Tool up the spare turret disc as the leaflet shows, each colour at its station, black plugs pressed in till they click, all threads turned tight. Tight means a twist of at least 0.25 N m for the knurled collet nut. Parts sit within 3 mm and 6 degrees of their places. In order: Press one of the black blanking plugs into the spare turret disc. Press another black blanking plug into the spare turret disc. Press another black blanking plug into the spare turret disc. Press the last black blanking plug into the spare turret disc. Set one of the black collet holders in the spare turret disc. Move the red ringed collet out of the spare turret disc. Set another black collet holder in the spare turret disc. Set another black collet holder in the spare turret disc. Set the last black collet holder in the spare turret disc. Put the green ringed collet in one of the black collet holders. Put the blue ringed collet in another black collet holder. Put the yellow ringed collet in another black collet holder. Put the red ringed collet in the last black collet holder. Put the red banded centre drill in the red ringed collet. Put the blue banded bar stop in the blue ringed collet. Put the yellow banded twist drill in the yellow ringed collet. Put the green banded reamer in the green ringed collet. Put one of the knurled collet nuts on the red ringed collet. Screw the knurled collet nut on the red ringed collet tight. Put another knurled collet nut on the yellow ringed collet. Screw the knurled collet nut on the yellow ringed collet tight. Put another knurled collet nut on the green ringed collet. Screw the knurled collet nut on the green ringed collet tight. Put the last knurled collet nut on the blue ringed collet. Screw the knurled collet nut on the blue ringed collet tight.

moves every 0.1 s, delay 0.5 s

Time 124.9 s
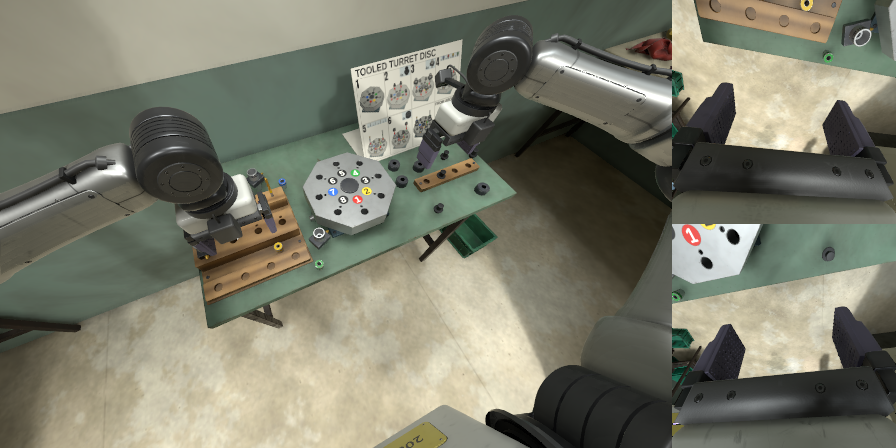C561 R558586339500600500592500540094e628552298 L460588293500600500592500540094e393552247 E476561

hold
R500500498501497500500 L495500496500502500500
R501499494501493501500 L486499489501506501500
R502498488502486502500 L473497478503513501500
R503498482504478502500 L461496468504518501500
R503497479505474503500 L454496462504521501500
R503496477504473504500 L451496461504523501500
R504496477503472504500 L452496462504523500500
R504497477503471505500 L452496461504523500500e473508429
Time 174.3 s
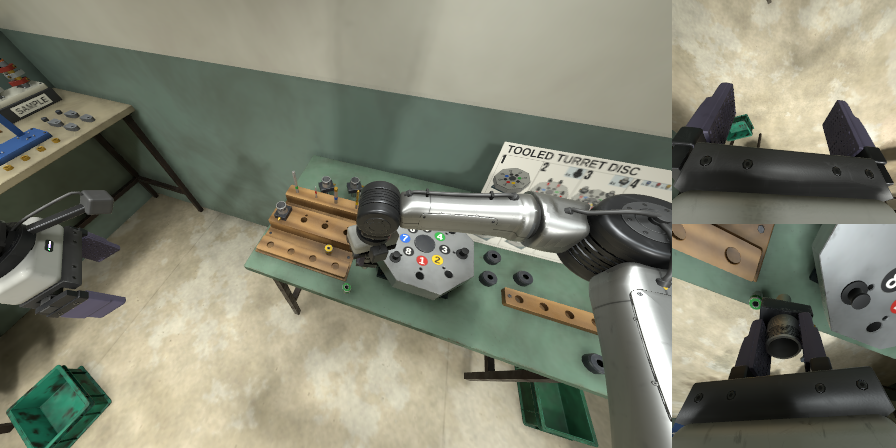C555 R520621311500600500598500519032e600566287 L409588282517598511555500416094e348569221 E500555

R555505494500528500500
R550508495500525500500
R535509497500518500500
R520509498500511500500
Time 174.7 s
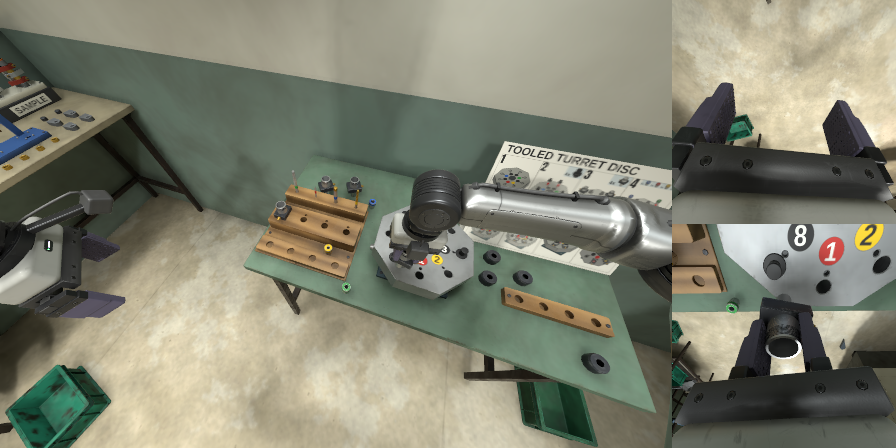C555 R543616308500600500597500474032e620564273 L409588283517598511555500416094e348569221 E500555

R508505500500505500500
hold
hold
hold
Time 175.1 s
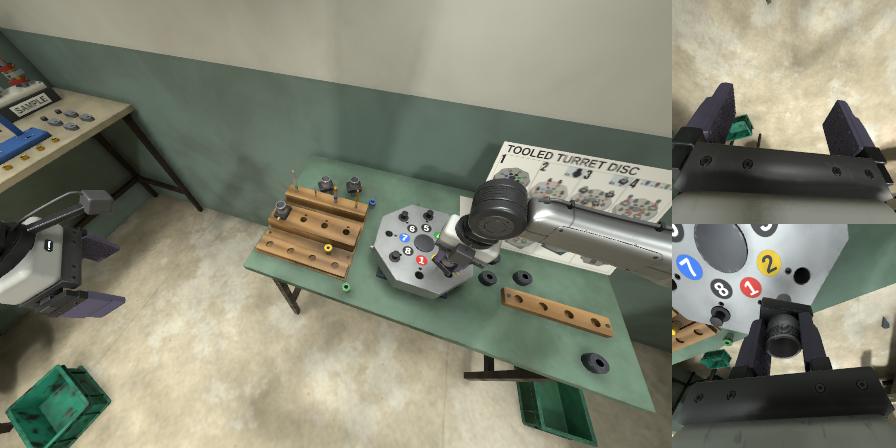C555 R566620306499600500579500438032e634568258 L409588283517598511555500416094e348569221 E500555

R500501500
R500503500
R500505501e498499502
R500506501e499499501
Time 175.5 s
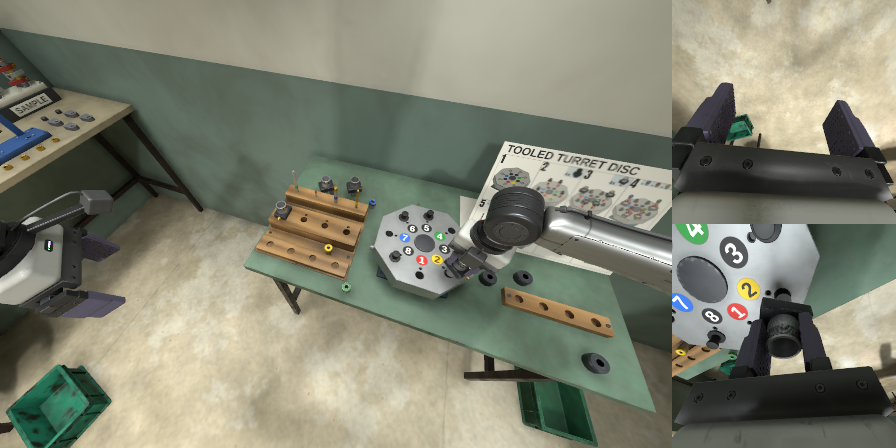C555 R569622305499600500574500433032e635568257 L409588283517598511555500416094e348569221 E500555

R500507501e501502500
R500509500e499504501
R500511499e499503501 Le500501500
R500510499
R500508500
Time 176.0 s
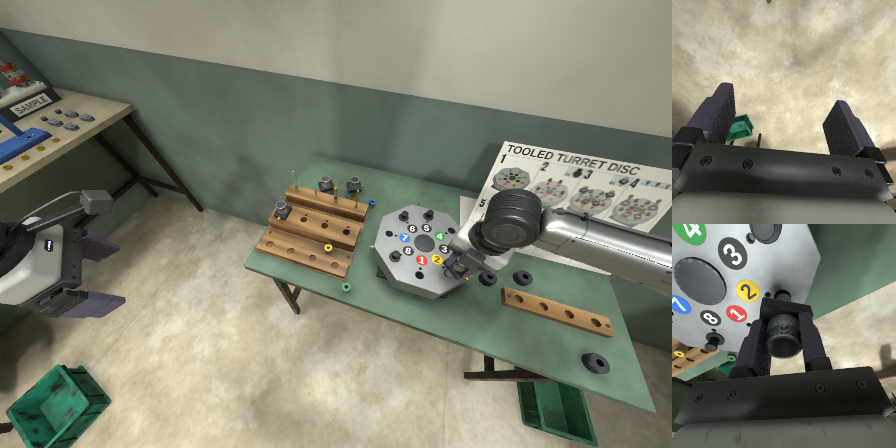C555 R569624306499600500574500433032e635569257 L409588283517598511555500416094e348569221 E500555

R500510500
R501508500
R500506500
R500503499
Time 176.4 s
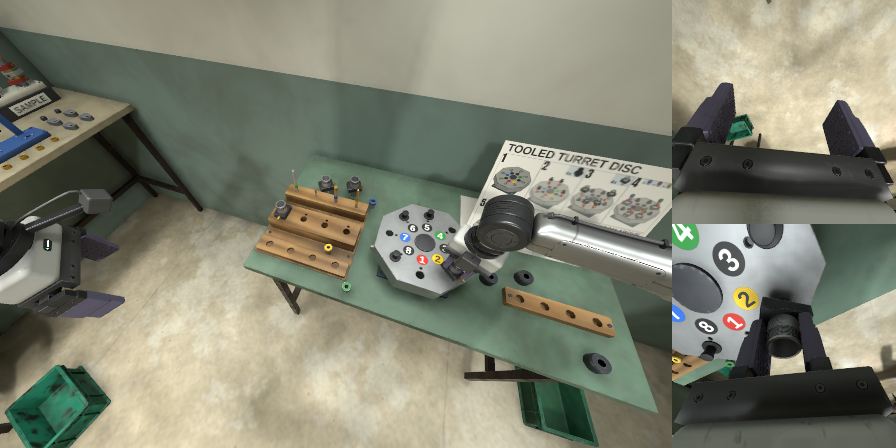C555 R569628306499600500574501433032e635569257 L409587282517598511555500416094e348568221 E500555

hold
hold
hold
R500499499
